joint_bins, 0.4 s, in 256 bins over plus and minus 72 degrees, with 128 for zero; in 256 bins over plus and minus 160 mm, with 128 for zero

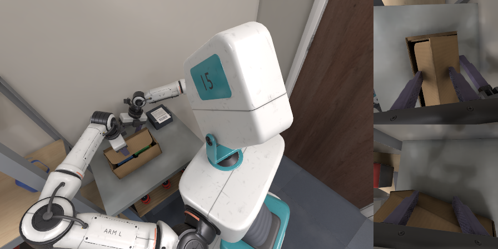R joints 101 15 -102 65 -67 54 62, 629 32 60, 26 49 -83, -22 -81 -54, 80. L joints 127 29 -111 95 -72 72 -48, 530 101 145, 32 -11 -94, 89 -31 33, 62. Torso joints 211. Base. Camera -46 258 762, 47 -50 -73, -80 -58 -12

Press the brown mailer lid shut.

128 128 128 128 128 128 128 159 130 134 125 142 118 118 138 123 128 128 128 128
